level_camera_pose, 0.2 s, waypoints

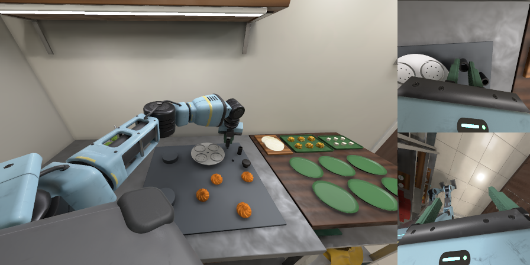R 399 159 -253, 0 100 0, 66 0 -75, 110. L 158 412 585, 5 97 25, 98 0 -19, 21. Base. Head 49 32. Camera 1313, 0 52 85, 100 0 0
R600540187500600500566500425110 L540603396505597525598500481021 B500500500 E500500

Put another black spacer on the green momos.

L533597396504597525598500482000
